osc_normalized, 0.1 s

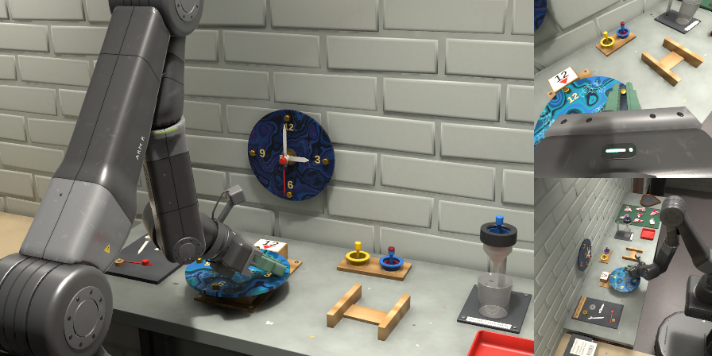R 546 -57 64, 66 -50 -57, -60 -80 0, 11. Base. Camera -513 -598 649, 84 44 -33, 45 -89 -4

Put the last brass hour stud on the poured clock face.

[0.000, -0.001, -0.003, 0.000, 0.000, 0.000, 0.53, 0.000, 0.000, 0.000]
